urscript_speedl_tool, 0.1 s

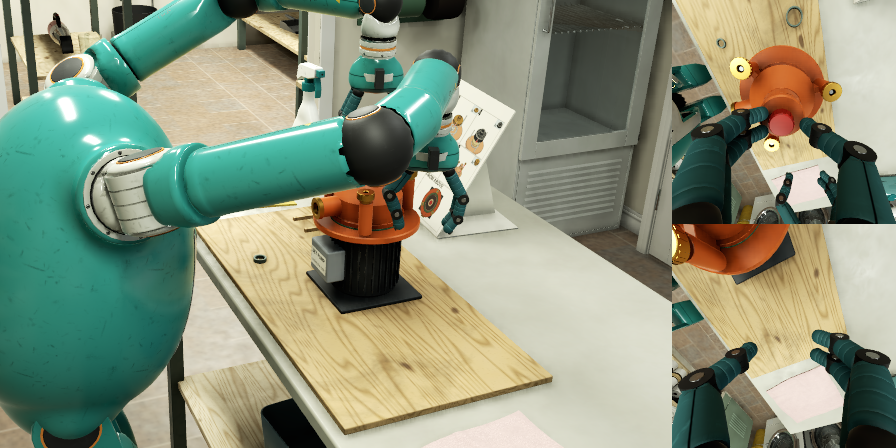R 158 589 1309, 0 100 -1, 100 0 6, 59, tips 0 -39 145, 12 38 147, -12 37 147. L 82 519 1481, 0 100 0, 100 0 9, 34, tips 0 26 145, 12 -25 146, -12 -25 146. Base. Camera 813, 2 42 91, 100 -4 0

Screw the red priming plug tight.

speedl(in_tool([0.000, 0.000, 0.000, 0.00, 0.00, 0.00]), a=5) # right
rq_move(134) # right
set_thumb([0.000, 0.000, 0.000]) # right
set_index([0.000, 0.000, 0.000]) # right
set_middle([0.000, 0.000, 0.000]) # right
speedl(in_tool([0.004, -0.002, 0.001, 0.00, 0.01, -2.16]), a=5) # left
rq_move(186) # left
set_thumb([0.000, 0.000, 0.000]) # left
set_index([0.000, 0.000, 0.000]) # left
set_middle([0.000, 0.000, 0.000]) # left
set_base([0.000, 0.000, 0.00])
